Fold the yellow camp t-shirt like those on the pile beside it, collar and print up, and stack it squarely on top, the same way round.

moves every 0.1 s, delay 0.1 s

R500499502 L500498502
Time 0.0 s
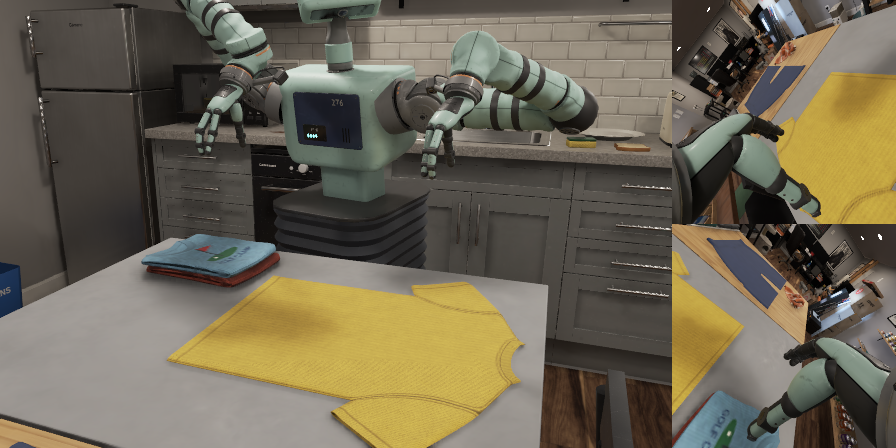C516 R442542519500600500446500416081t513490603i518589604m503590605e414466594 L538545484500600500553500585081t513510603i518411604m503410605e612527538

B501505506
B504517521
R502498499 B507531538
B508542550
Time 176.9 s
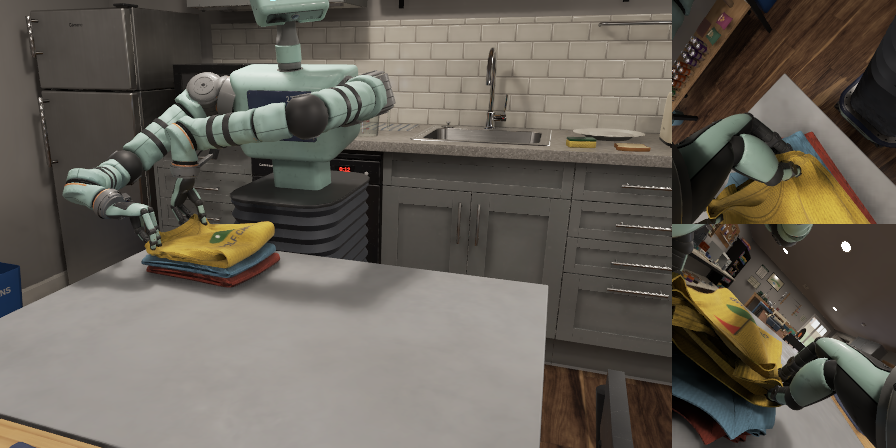C516 R401595530548586482574450455000t512526605i518539605m502539605e357572619 L415595566552583482581445479002t512474605i518459605m503458605e479531547

R499501501 L500502501
R501500501500500500500
hold
hold
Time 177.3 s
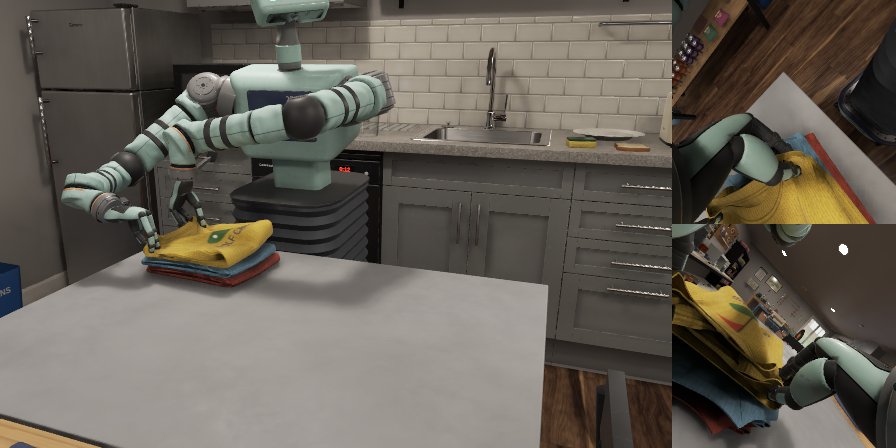C516 R401596530549585482573449455000t512526605i518539605m502539605e357572619 L415596566553583481580444480002t512474605i518459605m503458605e478531548

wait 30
R501500500 L502500500
R502500500 L503500500
R503500500 L504500500499500500500
R504501499500500499500 L504500499499500499500
R504501499 L505500499
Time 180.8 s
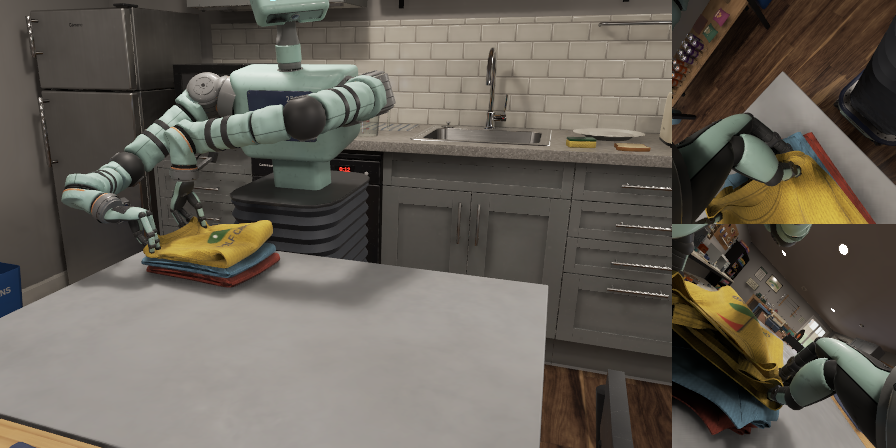C516 R401596530549585482573449455000t512526605i518539605m502539605e358572618 L415596566553583481580444480002t512474605i518459605m503458605e479531548

R504502499 L505501499
R504502499 L504501499
R504502499 L504500500
hold
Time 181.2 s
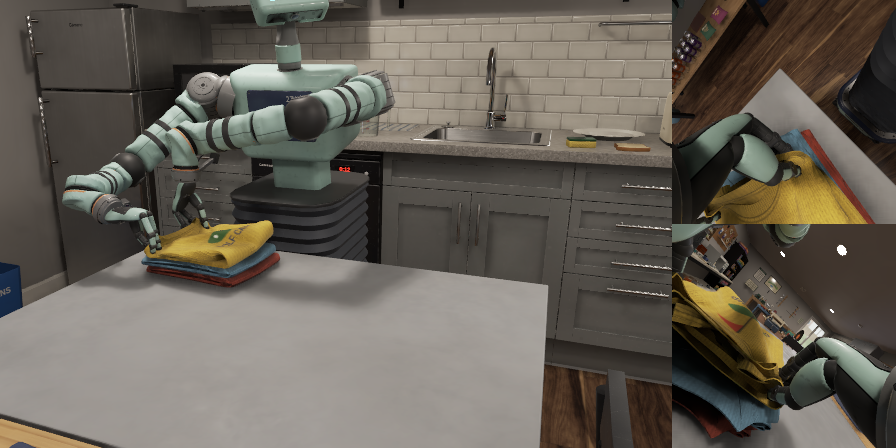C516 R401596530549585482573448455000t512527605i518539605m502539605e358572618 L417597566554582480580443480002t512474605i518459605m503458605e480532547

hold
hold
hold
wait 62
R501500500501500501500t503521493i498489495m502495498 L501498500501501502500t503479492i498510495m500504497
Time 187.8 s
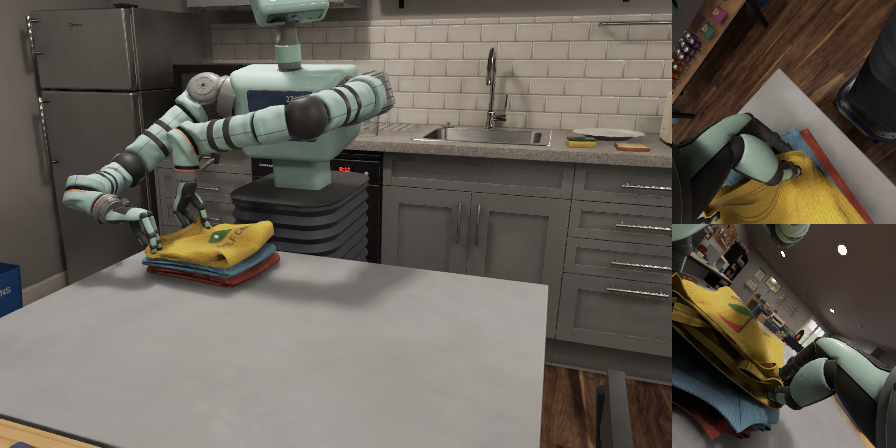C516 R402596530549585482573448455000t512527605i518539605m502539605e358572618 L417597566554582480580443480002t512474605i518459605m503458605e480532547

R500498501502500503500t502510497i499502500m501506500 L500496500502501505500t502491497i500498499m500495500
R500498501502500504500t501497499i500515501m500514500 L499496500502500506500t501503499i501487500m500487500
R499497501501500505500t501493500i501518502m500517500 L499497501502500506500t502507500i502484500m501487500
R499497502501500505500t501491500i501519500m501516500 L500497501502500506500t501510500i502484500m501486500
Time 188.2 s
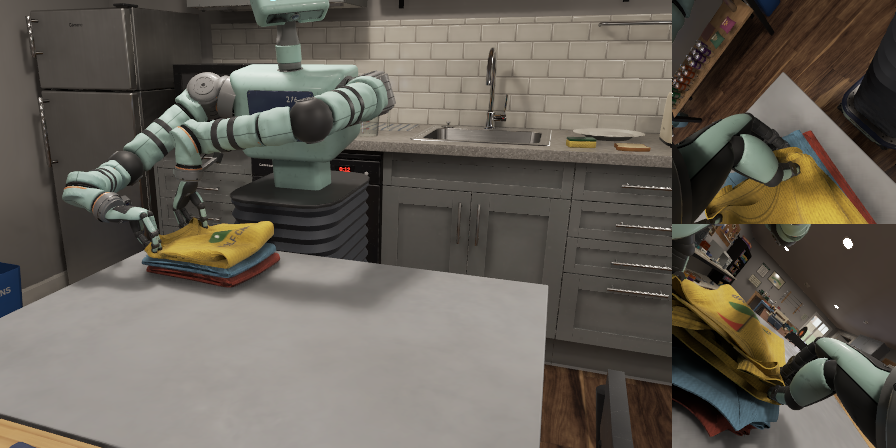C516 R401596530544588484575453454012t512526604i518549606m503550605e357570618 L416596565547587482584450478013t512475604i517449605m503448605e483533545

R500497502502500505500i500512498m501509500 L500497502502500506500i501490500m500493500
R500497502502500505500t500497500i500504499 L499497501502500506500t500503500i501497500
R499497501502500505500t500498500 L500498501503500506500i500501500
R499497501502500506500i500499500m500499500 L500498501503500506500t500499500
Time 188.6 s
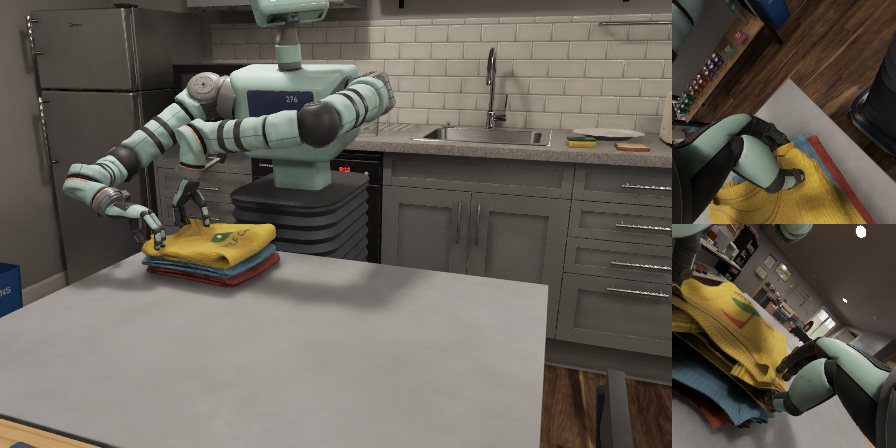C516 R400595530538592486579461452028t513520604i518560605m504559605e355568617 L415596566539591486588459476028t513481604i518440605m503441605e487535544

R500497501502500505500t500501500i500499500 L500497501502500506500t500498500i499500500
R500497502502500505500i500499500 L500497501502500506500t501493499i500503500m500501500
R499497502502500505500t500501500 L499497501502500506500t501488498i500506499m500503500
R497498503 L496498503t501486497i500508498m500504499
